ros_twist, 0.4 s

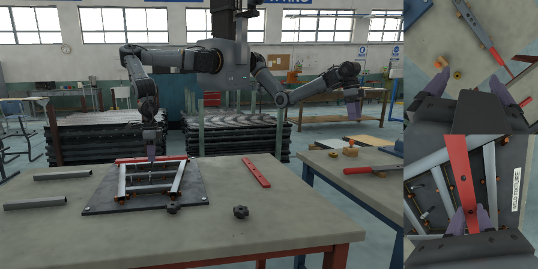R 63 -599 70, -1 1 -100, -76 65 1, 30. L 658 76 208, 24 -7 -97, -1 -100 7, 94. Base. Camera 858 -1142 409, -66 71 -25, 74 68 -2

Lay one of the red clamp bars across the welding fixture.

right_twist: {linear: {x: -0.002, y: 0.000, z: -0.033}, angular: {x: -0.01, y: 0.00, z: 0.00}}
right_gripper: {position: 0.000}
left_twist: {linear: {x: 0.000, y: 0.000, z: 0.000}, angular: {x: 0.00, y: 0.00, z: 0.00}}
left_gripper: {position: 0.094}
cmd_vel: {linear: {x: 0.000, y: 0.000}, angular: {z: 0.000}}
